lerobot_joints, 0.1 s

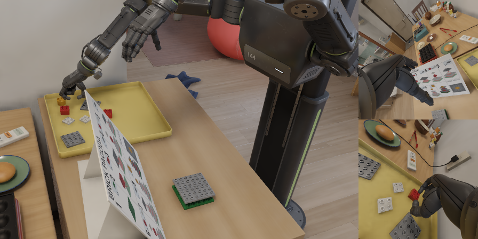R joints 92 58 -123 76 60 -38 66, 600 -445 67, -2 0 -100, 91 -41 -2, 11, tips 14 23 91, 14 57 92, 6 36 62, -8 34 55, -18 33 50. L joints 133 2 -115 75 -77 68 -111, 565 -64 413, 0 0 -100, -100 0 0, 81, tips 13 10 103, 18 -89 104, 3 -90 105, -11 -90 102, -24 -88 86. Torso joints 678. Base. Camera 1047 653 828, -53 -61 -58, -79 61 8
{"right_j1.pos": 91.9, "right_j2.pos": 57.9, "right_j3.pos": -122.8, "right_j4.pos": 76.4, "right_j5.pos": 60.4, "right_j6.pos": -37.5, "right_j7.pos": 66.5, "right_grip.pos": 14, "right_thumb_x.pos": 14.3, "right_thumb_y.pos": 22.8, "right_thumb_z.pos": 90.9, "right_index_x.pos": 14.3, "right_index_y.pos": 56.8, "right_index_z.pos": 91.5, "right_middle_x.pos": 5.5, "right_middle_y.pos": 36.4, "right_middle_z.pos": 62.2, "right_ring_x.pos": -8.4, "right_ring_y.pos": 33.7, "right_ring_z.pos": 55.4, "right_little_x.pos": -17.7, "right_little_y.pos": 33.2, "right_little_z.pos": 50.0, "left_j1.pos": 133.0, "left_j2.pos": 2.1, "left_j3.pos": -115.1, "left_j4.pos": 75.0, "left_j5.pos": -77.1, "left_j6.pos": 67.9, "left_j7.pos": -110.9, "left_grip.pos": 100, "left_thumb_x.pos": 12.7, "left_thumb_y.pos": 10.3, "left_thumb_z.pos": 103.3, "left_index_x.pos": 17.7, "left_index_y.pos": -89.0, "left_index_z.pos": 104.3, "left_middle_x.pos": 3.3, "left_middle_y.pos": -89.5, "left_middle_z.pos": 105.2, "left_ring_x.pos": -10.5, "left_ring_y.pos": -90.1, "left_ring_z.pos": 102.1, "left_little_x.pos": -23.7, "left_little_y.pos": -87.9, "left_little_z.pos": 85.7, "t1.pos": 678.3, "forward.pos": 0.0, "left.pos": 0.0, "turn_left.pos": 0.0}

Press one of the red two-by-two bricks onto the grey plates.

{"right_j1.pos": 87.7, "right_j2.pos": 52.9, "right_j3.pos": -122.0, "right_j4.pos": 62.9, "right_j5.pos": 69.7, "right_j6.pos": -32.1, "right_j7.pos": 57.3, "right_grip.pos": 14, "right_thumb_x.pos": 14.2, "right_thumb_y.pos": 22.9, "right_thumb_z.pos": 90.9, "right_index_x.pos": 14.1, "right_index_y.pos": 56.7, "right_index_z.pos": 91.5, "right_middle_x.pos": 5.5, "right_middle_y.pos": 36.4, "right_middle_z.pos": 62.3, "right_ring_x.pos": -8.5, "right_ring_y.pos": 33.6, "right_ring_z.pos": 55.4, "right_little_x.pos": -18.1, "right_little_y.pos": 33.3, "right_little_z.pos": 49.3, "left_j1.pos": 132.8, "left_j2.pos": 2.2, "left_j3.pos": -115.4, "left_j4.pos": 75.7, "left_j5.pos": -77.4, "left_j6.pos": 67.4, "left_j7.pos": -110.2, "left_grip.pos": 100, "left_thumb_x.pos": 12.7, "left_thumb_y.pos": 10.3, "left_thumb_z.pos": 103.3, "left_index_x.pos": 17.7, "left_index_y.pos": -89.0, "left_index_z.pos": 104.3, "left_middle_x.pos": 3.3, "left_middle_y.pos": -89.5, "left_middle_z.pos": 105.2, "left_ring_x.pos": -10.5, "left_ring_y.pos": -90.1, "left_ring_z.pos": 102.1, "left_little_x.pos": -23.7, "left_little_y.pos": -87.9, "left_little_z.pos": 85.7, "t1.pos": 683.0, "forward.pos": -0.1, "left.pos": 0.1, "turn_left.pos": 0.0}
